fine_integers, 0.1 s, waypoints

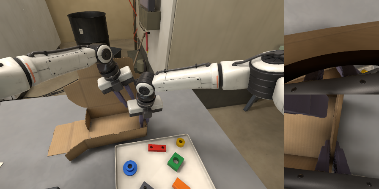R 538 -89 27, 14 1 -99, 7 -100 0, 9. L 602 -39 116, 8 -33 -94, 7 -94 34, 30. Base. Head -10 40. Camera 154 -15 535, 76 -13 -64, -17 -98 0
53760,-8931,2727,-31278,-1108,-2255,894,60244,-3929,11595,27978,1114,908,3026,0,0,0,-1752,6965

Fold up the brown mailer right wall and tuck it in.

53811,-8834,2704,-31234,-1316,-2208,769,60629,-5694,9286,27610,1105,930,3026,5,0,0,-1592,6788
